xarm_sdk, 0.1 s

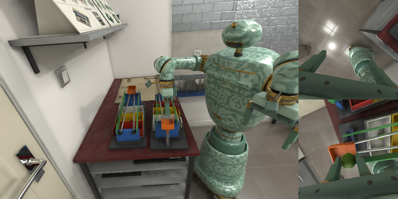R 554 14 203, 7 14 -99, -46 -87 -16, 36. L 384 332 249, 1 0 -100, 0 -100 0, 110. Base. Camera 848 488 592, -35 -79 -50, -90 43 -6
right.set_servo_cartesian([553.9, 13.6, 203.1, -171.0, 0.4, -27.6])
right.set_gripper_position(281)
left.set_servo_cartesian([383.6, 332.1, 249.2, 179.9, -0.5, 0.0])
left.set_gripper_position(850)
base.move(0.0, 0.0, 0.0)

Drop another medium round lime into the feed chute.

right.set_servo_cartesian([560.0, 22.4, 172.8, -170.0, -0.1, -27.6])
right.set_gripper_position(259)
left.set_servo_cartesian([383.7, 331.3, 249.5, 179.9, -0.5, 0.0])
base.move(0.1, 0.0, 0.0)
